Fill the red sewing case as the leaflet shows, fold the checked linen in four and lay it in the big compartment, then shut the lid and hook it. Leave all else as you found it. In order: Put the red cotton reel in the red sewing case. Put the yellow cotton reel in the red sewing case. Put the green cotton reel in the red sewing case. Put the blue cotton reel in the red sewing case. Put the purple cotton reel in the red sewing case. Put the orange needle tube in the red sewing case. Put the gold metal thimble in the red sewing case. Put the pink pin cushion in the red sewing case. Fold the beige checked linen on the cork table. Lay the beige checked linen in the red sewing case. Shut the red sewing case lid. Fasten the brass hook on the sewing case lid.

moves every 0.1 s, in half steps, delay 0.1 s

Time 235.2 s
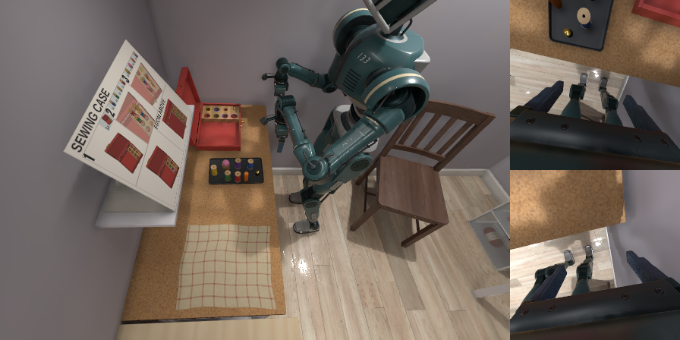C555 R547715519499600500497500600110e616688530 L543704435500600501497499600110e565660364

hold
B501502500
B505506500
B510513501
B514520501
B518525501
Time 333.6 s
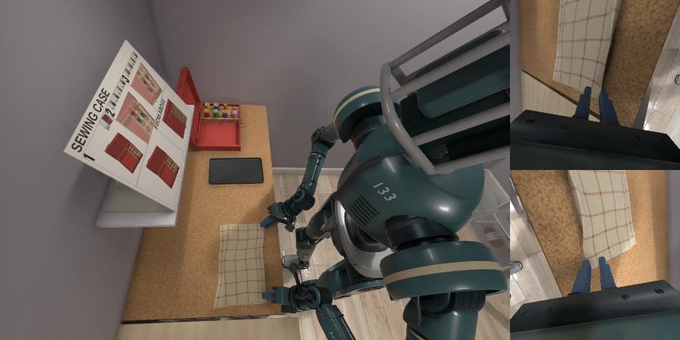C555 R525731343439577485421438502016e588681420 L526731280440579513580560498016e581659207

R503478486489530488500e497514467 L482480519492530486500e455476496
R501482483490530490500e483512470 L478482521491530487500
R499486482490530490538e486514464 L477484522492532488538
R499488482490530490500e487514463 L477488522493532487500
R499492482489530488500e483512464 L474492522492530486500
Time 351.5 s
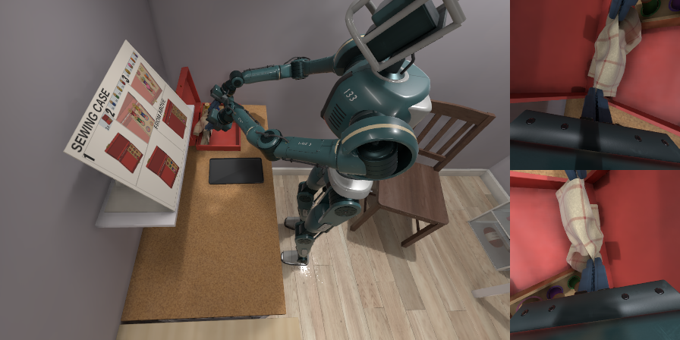C555 R459709489438577486422437498002e566655506 L460709456438574524577564502002e526647378

R554542499499500490500 L554542499500500489500e505520487
R554542499500500489500 L554542499500500489500
R554542499500500489500 L552542497499500490500
R554540499500500489500 L551542499499500490500
R554540499500498489500 L552540500500500489500
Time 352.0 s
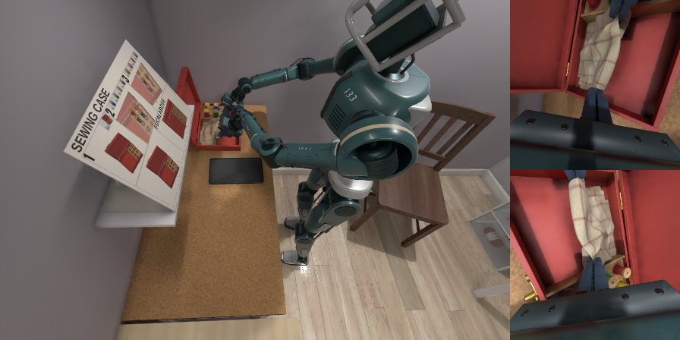C555 R474721489446583486416445498002e574658510 L475721456446580524583556502002e528653375

R552540500499500490500 L552540500500500489500
R548538499500500492500 L548538499500500489500
R538530500502500493500 L540530498500500492500
R524520499500500494500 L526520498500500494500
R513510499 L513510499
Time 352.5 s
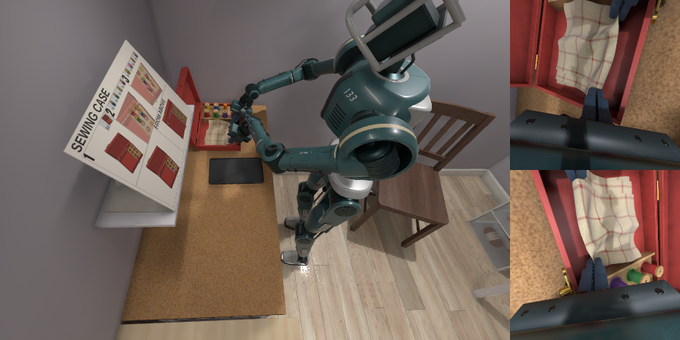C555 R486730489453587486412452498002e581659512 L487730456453585525588548503002e532658374

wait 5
R499500499
hold
hold
hold
R500500500500500500514 L500500500500500500514
hold
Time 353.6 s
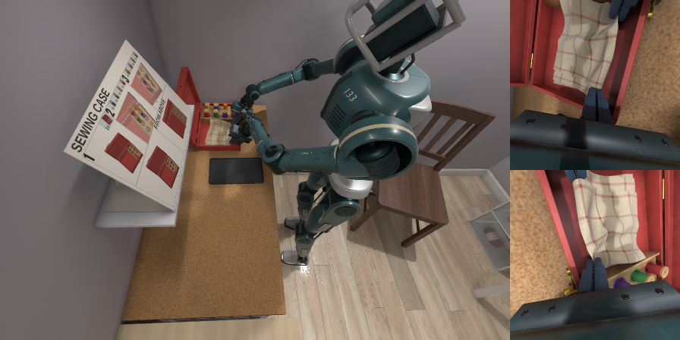C555 R487731489454588486412453498002e582659512 L488731455454585525588547503002e532659373

hold
hold
R503494500 L504494499
R508484503 L510484496
R514470506 L513470491
